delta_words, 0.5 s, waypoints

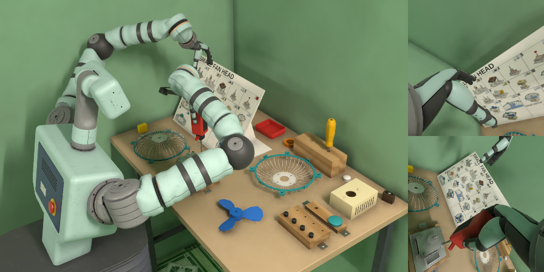R -52 762 1313, -1 100 -1, 49 1 87, 36, tips 13 14 105, 19 62 105, 6 62 104. L -40 694 1551, 0 100 0, -61 0 -79, 81, tips 13 10 103, 18 -89 104, 3 -90 105. Base. Camera 1006, -3 54 84, 100 5 0

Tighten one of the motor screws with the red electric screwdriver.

R right 1 down 6 tipaway 0 close 15t503532490i499486497m499485495 L away 1 tipaway 0 B500500500
